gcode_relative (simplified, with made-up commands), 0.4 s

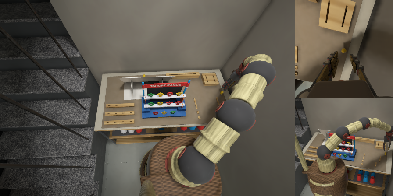R 555 -573 122, -1 1 -100, 20 -98 -1, 42. Base. Camera 44 173 1037, 48 -6 -88, -14 -99 0

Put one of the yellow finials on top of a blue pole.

G91 G1 X-0.3 Y-0.3 Z-11.0
